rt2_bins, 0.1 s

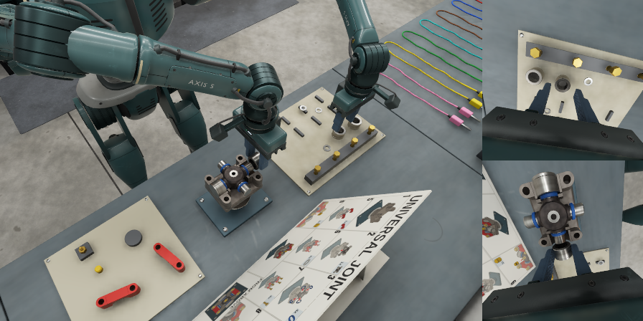R 476 68 132, 1 1 -100, -100 0 -1, 34. L 496 360 57, 0 0 -100, -1 -100 0, 45. Base. Camera 761 -211 716, -43 35 -83, 62 78 1

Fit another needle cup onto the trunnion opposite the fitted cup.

0 129 128 128 128 128 128 189 128 128 126 128 128 128 150 128 128 128
